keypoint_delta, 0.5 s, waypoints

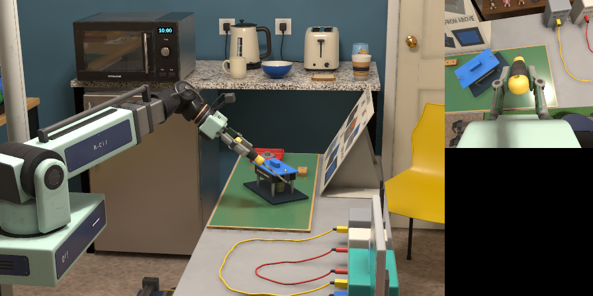R 49 586 1976, 77 63 -12, -20 6 -98, 32. Base. Camera 779, -1 28 96, 100 2 0

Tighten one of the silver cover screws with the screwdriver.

R637368549378581488387577552
